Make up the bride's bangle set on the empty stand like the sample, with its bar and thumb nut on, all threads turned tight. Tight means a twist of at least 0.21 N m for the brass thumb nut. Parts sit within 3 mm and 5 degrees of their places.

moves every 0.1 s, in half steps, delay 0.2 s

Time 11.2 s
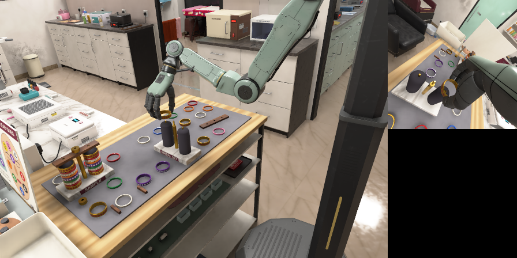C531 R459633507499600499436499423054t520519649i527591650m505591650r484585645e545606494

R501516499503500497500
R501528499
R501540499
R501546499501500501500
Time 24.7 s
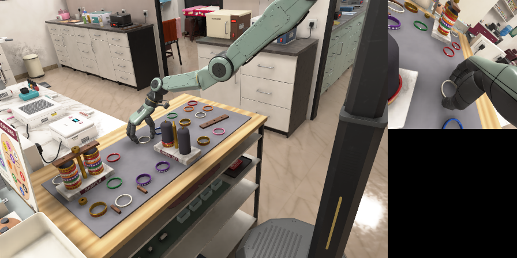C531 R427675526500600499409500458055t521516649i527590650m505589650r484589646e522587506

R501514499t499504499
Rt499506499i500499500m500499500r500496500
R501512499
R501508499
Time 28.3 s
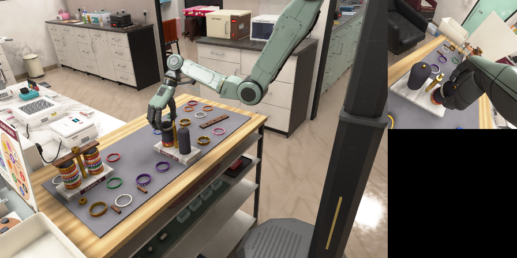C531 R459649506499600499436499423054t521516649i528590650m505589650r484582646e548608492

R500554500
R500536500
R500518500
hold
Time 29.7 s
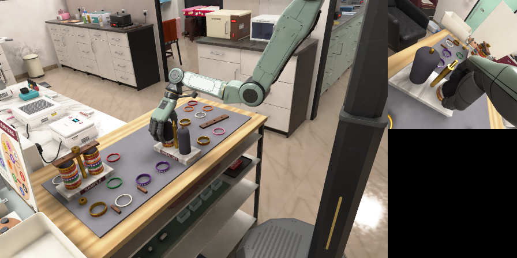C531 R459662506499600499436499423057t520515649i528591650m505591650r484584646e550608491

R500408503500512500500t499495500i500509500m500510500r500515500
R499418521500518500500t499498500r500512500
R498440545501524499500
R498468575500526497500t500501500
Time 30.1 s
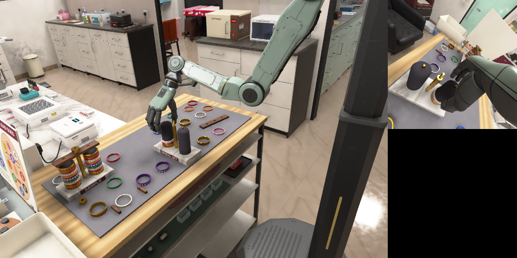C531 R458646506498600499432498427076t520507649i528602650m505602650r484598646e549608492

R496492598499526499500
R496510606500524500500
R496520606501524501500
R496526603501526501500
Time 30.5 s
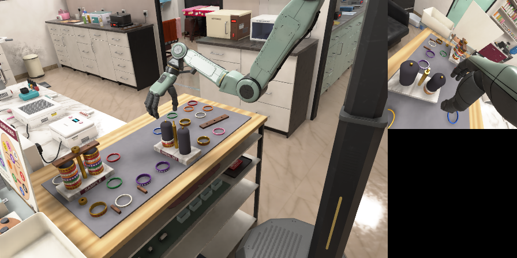C531 R458638521499600499419499441077t519508649i528604650m505604650r484605646e548606497

R497530602501526499500
R497534602501526499500
R497538602503526500500
R496542601504526501500
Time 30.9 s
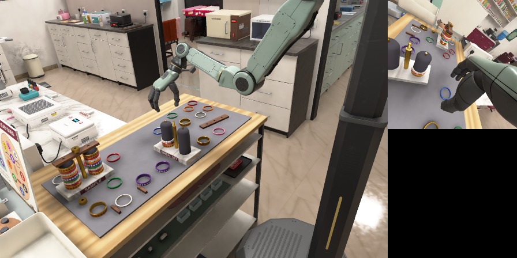C531 R457643544500600499410499457077t520508649i528604650m505604650r484605646e546602507

R496544598503526503500
R495550592501526501500
R497556585503524500500
R496562571503524500500
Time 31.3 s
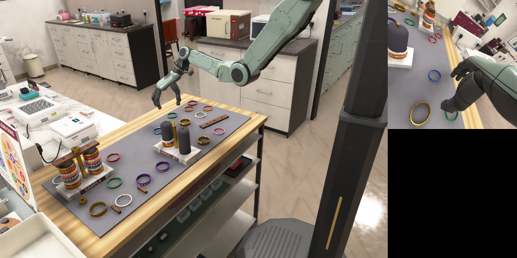C531 R456652567499600499403499476077t520508649i528604650m505604650r484605646e544597516

R497564555503524500500
R498556534503520500500
R499542516504512501500
R499526504504506501500
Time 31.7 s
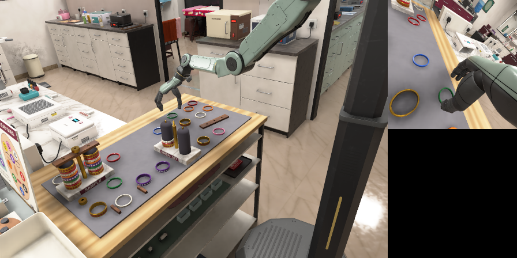C531 R456665583500600499400500494077t520508649i528604650m505604650r484605646e540588526

R500510500
hold
hold
R501520501i500499500m500499500
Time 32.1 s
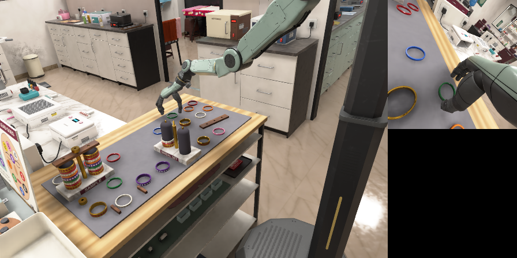C531 R456671585500600500400500500077t520508649i528604650m505604650r484605646e539587527

R503536503499500501500t500503500i500495500m500496500r500496500
R503528503t500507500i500492500m500492500r500493500
R501512501t500510500i500490500m500490500r500490500
R501510499500500500500t499511500i500489500m500489500r500489500
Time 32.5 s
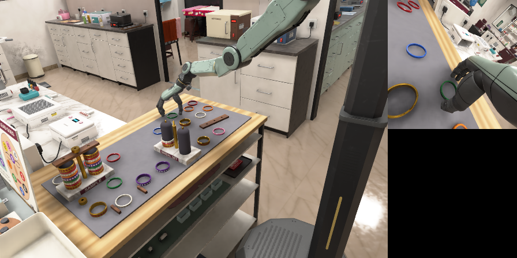C531 R456675585499600500400499500075t520508649i528602650m505603650r484604646e537584529

Ri500490500m500488500r500489500
R500512497t499511500i500495500m500495500r500495500
R500514497t499511500i500497500m500494500r500496500
hold
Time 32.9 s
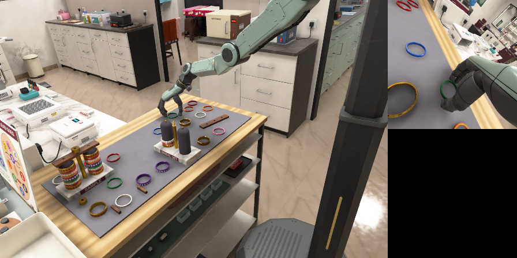C531 R456675585499600500400499501061t520511649i528589650m505593650r484591646e536582531

Rt499512499
R503512497t499501499m500499499r500497500
R503508497t500502499i499498499m500499499r500496500
R503502497t500504500i499496500m500496500
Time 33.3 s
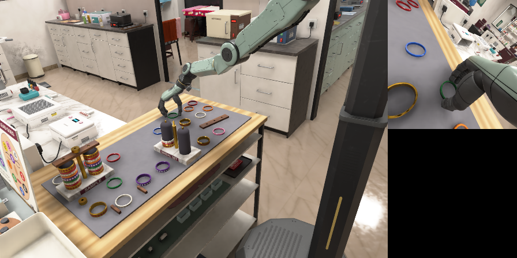C531 R456675585499600500400499501058t520513649i528587650m505591650r484587646e536581531

R503494497m500497500r500496500
R501472499500494500500i500496500
R501450496500488500500
R501442482500484500500
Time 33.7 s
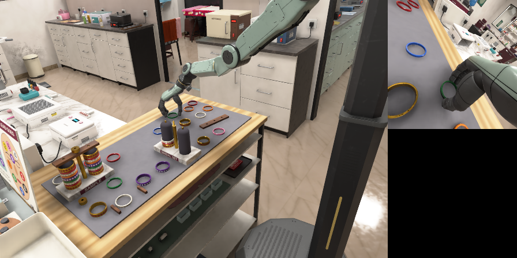C531 R456675585500600500400500500055t519513649i527587650m505588650r484583646e537584529

R502442466500482500500
R502440455499480499500
R501440438499478499500
R501440424499476499500
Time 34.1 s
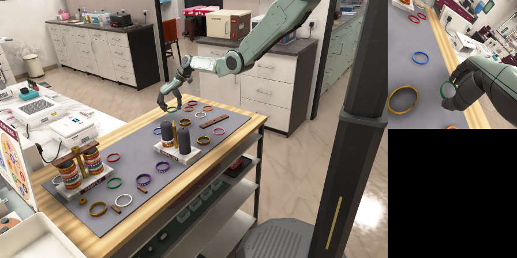C531 R456663582499600500401499489055t519513649i527587650m505587650r484581646e541590525

R503444412499476499500
R503448407499474499500
R502454402497474500500
R502456402497474500500
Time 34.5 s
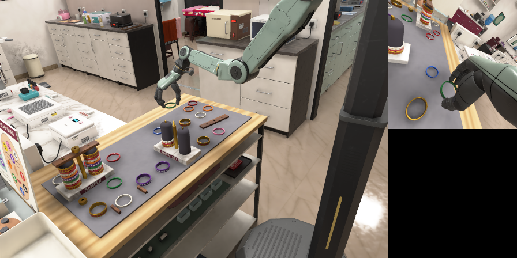C531 R457650566499600501404500473055t519513649i527587650m505587650r484581646e544597516

R502458402499474499500
R503458401499472499500
R502460400499472499500
R502460400497474497500
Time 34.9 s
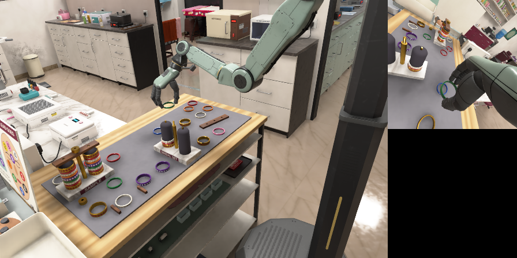C531 R457640545499600501411499455055t519513649i527587650m505587650r484581646e545602507

R503464398497474497500
R503472398497474500500
R503490404497474500500
R502506419499476499500
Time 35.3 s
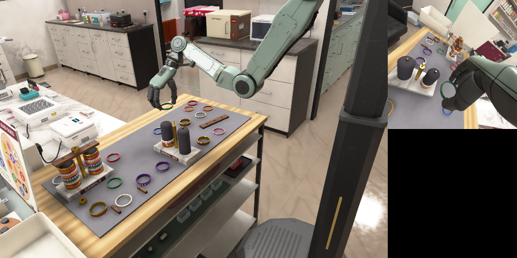C531 R458632523500600501422500438055t519513649i527587650m505587650r484581646e545604500

R500518450499482499500
R501522479497488500500
R500516494
hold
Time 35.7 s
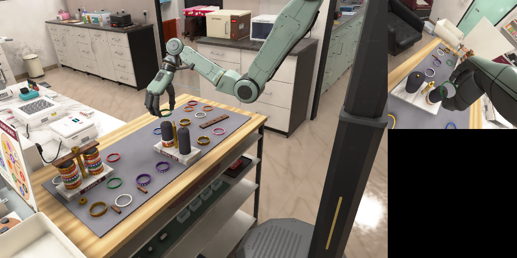C531 R459632507500600501433500425055t519513649i527587650m505587650r484581646e545606494

hold
hold
R499508499
R499520499
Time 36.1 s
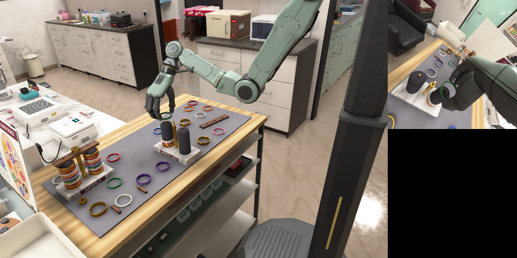C531 R459634506500600499435499424055t519513649i527587650m505587650r484581646e545606494

R499534499
R499546499499500501500
R500554500
R500558500500500500500
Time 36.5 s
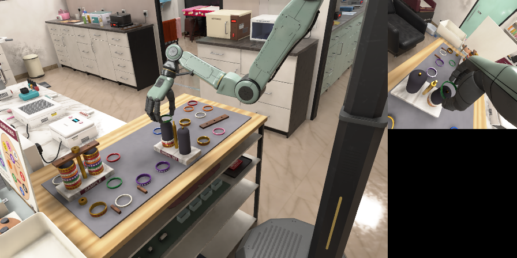C531 R458638506500600499435499424055t519513649i527587650m505587650r484581646e546607493

R500566500
R500572500
R500558500
R500536500
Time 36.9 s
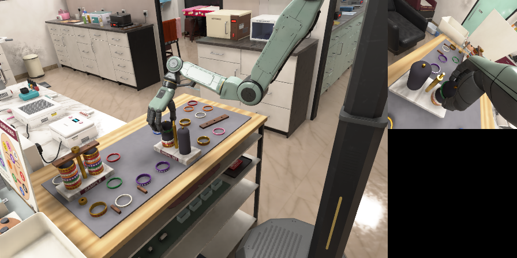C531 R458651506500600498435499424055t519513649i527587650m505587650r484581646e548608492

R501518501
hold
hold
hold
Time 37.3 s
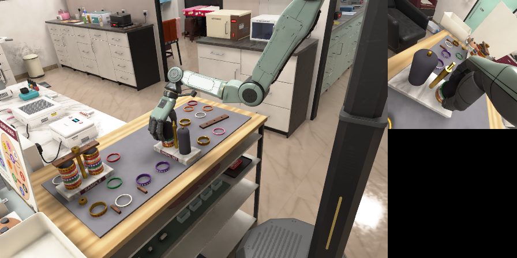C531 R458661506500600498435499424055t519513649i527587650m505587650r484581646e549608492

Rt501503500
R500498500t500501500i500499500
Rt500499500i500501500
R500496500m500501500r500501500
R499494499t500499500i500501500m500502500r500502500
R499488499t500499500i500501500
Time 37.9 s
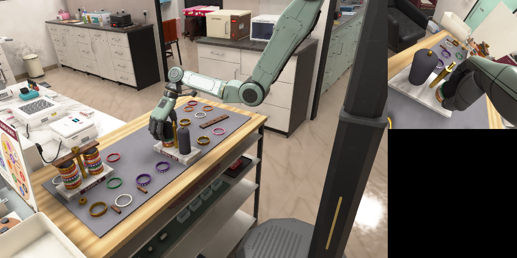C531 R458660506499600499435499424056t519513649i527588650m505587650r484581646e549608491

R500470500t500497500i500503500m500504500r500504500
R500448500t500494500i500509500m500509500r500509500
R500422500500502500500t500492500i500514500m500513500r500513500
R500406497500506500500i500512500m500512500r500516500
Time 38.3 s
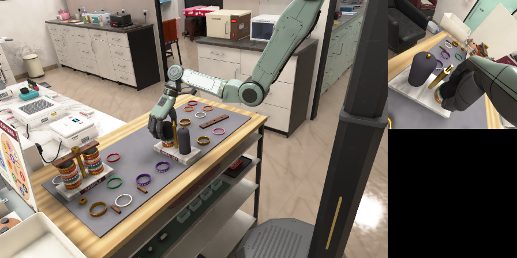C531 R458657506499600499435499424059t519511649i527589650m505590650r484584646e549608492

R495410487500510500500t500498500r500514499
R489426473499510499500t500501499
R482454450499510499500t500503500
R471482429500512500500t500503500r500501500
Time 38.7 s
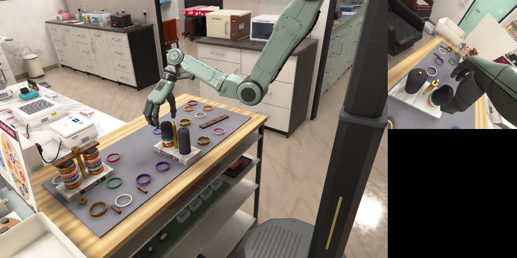C531 R458638505499600499432498427080t519504649i527603650m505603650r484601646e547607492

R467512416500512500500t500503500
R466534410500510500500
R467550413500510500500t500501500
R468558417500512500500
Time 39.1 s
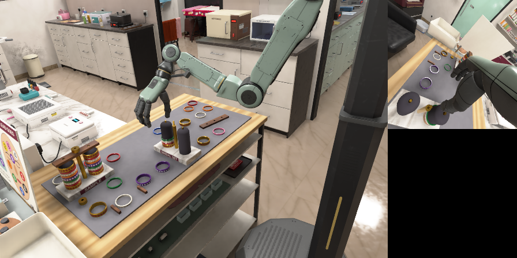C531 R452634490499600499426499433078t519507649i527604650m505604650r484605645e546608486

R469562419499512501500
R471566420499512501500
R472572424500512503500
R474576431500510503500
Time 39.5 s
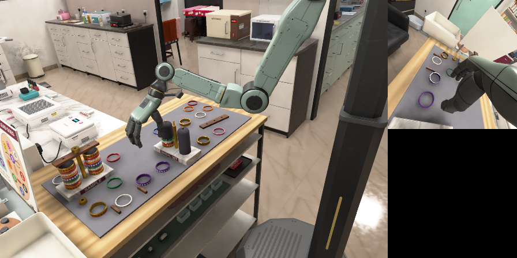C531 R445645472500600500420500439077t519508649i527604650m505604650r484605645e548610479

R479578444500510503500
R483576457500512503500
R491562475499508501500
R498540490499504501500
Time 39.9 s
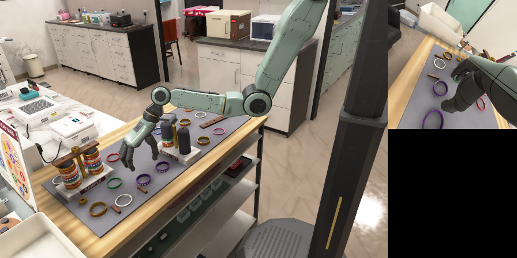C531 R439661457500600500416500446077t519508649i527604650m505604650r484605645e548610473

R501520499
R501508501501502501500
hold
R500500500500500500500
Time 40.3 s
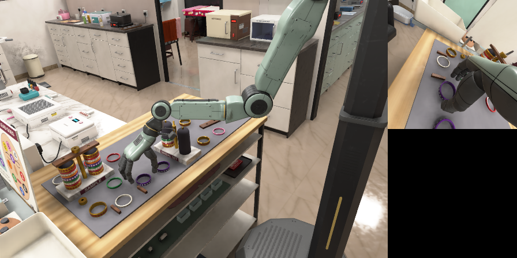C531 R438671453500600499413499450077t519508649i527604650m505604650r484605645e548610472

R500502500t500502500m500498500r500498500
R499512501t500505500i500496500m500495500r500494500
R499524501t500508500i500493500m500492500r500491500
R500520500t500510500i500490500m500490500r500490500
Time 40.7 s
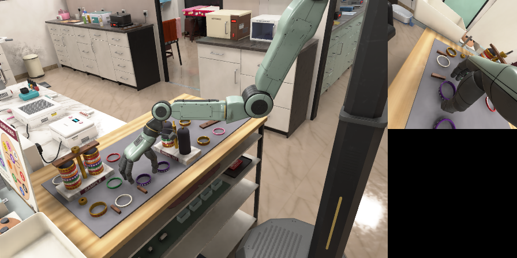C531 R438671453500600500413500450076t519508649i527604650m505604650r484605645e548610472

R500510500t500511500i500489500m500489500r500489500
Rt500510500i500489500m500490500r500495500
Rt500497500i500499500m500495500r500495500
Rt500502499i500498499m500501499r500497500
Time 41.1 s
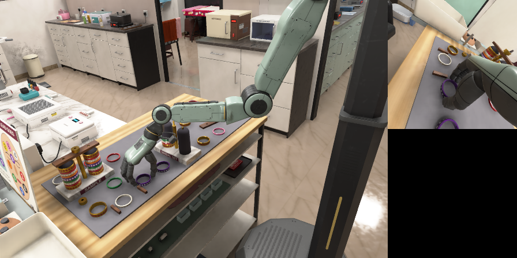C531 R438675453500600500413500450056t520519649i527594650m505593650r484593645e547610472

Rt500507499i500498499r500497500
R500498500
Ri500496499m501498500r500498500
R500494500
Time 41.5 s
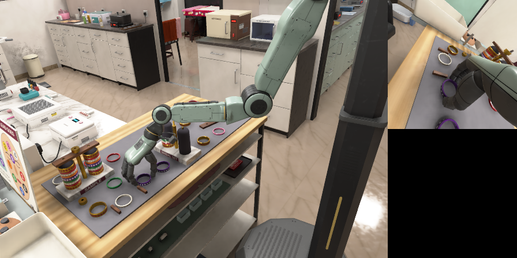C531 R438675453500600500413500450055t519518648i527592650m505592649r484588645e547610472

R500486500t501505500i500495500m500497500
R501468501500496500500
R503448506499494499500
R509426522499490499500
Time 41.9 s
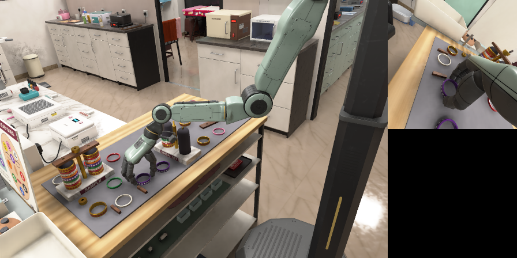C531 R438673453499600500413499450054t519519649i528592650m505592650r484586645e547610472

R515412542500488500500
R524416562500488500500
R529424574499486499500
R532432580500486497500
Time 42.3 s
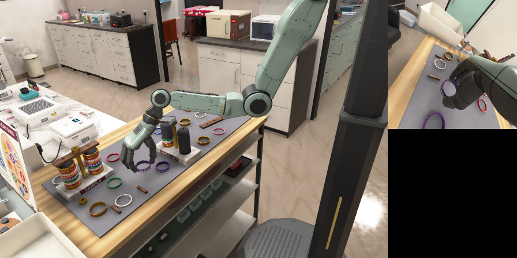C531 R439658458499600500417499444054t520519649i528592650m505591650r484586645e548610474

R532434585501486499500
R533440587500486497500
R534442590500486497500
R534448592500488497500
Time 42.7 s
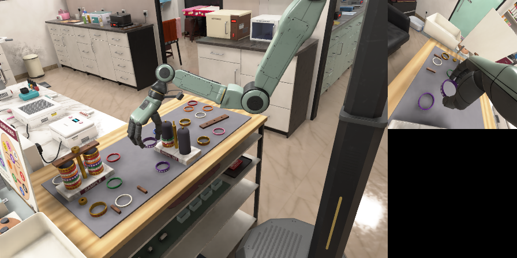C531 R446643475499600500423499436054t520519649i528592650m505591650r484586645e548609480

R536454592500488497500
R533472587501486499500
R529490577501486499500
R518510550500490497500
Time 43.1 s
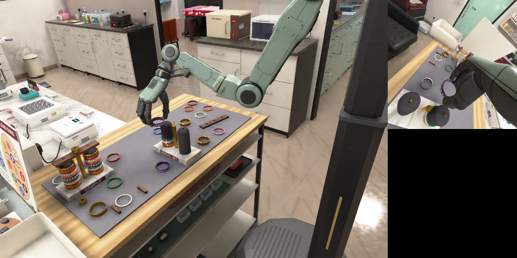C531 R454631495499600499430499429054t520519649i528592650m505591650r484586645e545607489

R508522524
R502518507501498499500
hold
hold
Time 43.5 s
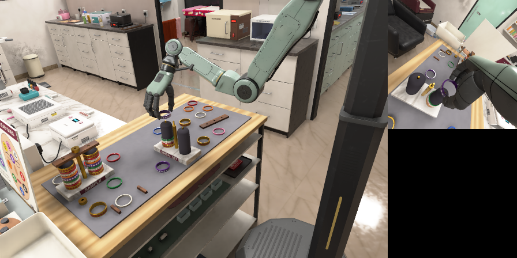C531 R459633506500600499435499424054t520519649i528592650m505591650r484586645e545606494

hold
R501508501
R503518503
R503532503
